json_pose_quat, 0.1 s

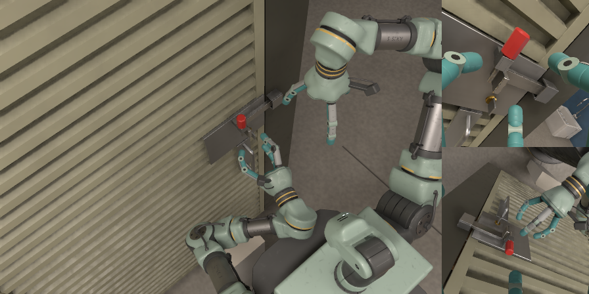R 322 -208 1378, 0 0 -100, 0 100 0, 142, tips 0 -82 147, 71 41 147, -71 41 147. L 428 -104 1167, 97 -24 7, -16 -40 90, 74, tips 0 45 146, 39 -23 146, -39 -23 147. Camera 29 224 2176, 41 -22 -89, -62 -78 -10
{"right": {"position": [0.322, -0.208, 1.378], "rotation": [0.001, 0.000, -1.000, -0.001], "gripper": 0.142, "thumb": [0.000, -0.082, 0.147], "index": [0.071, 0.041, 0.147], "middle": [-0.071, 0.041, 0.147]}, "left": {"position": [0.428, -0.104, 1.167], "rotation": [0.464, 0.616, 0.294, 0.565], "gripper": 0.074, "thumb": [0.000, 0.045, 0.146], "index": [0.039, -0.023, 0.146], "middle": [-0.039, -0.023, 0.147]}}

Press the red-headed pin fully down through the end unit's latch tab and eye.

{"done": true}
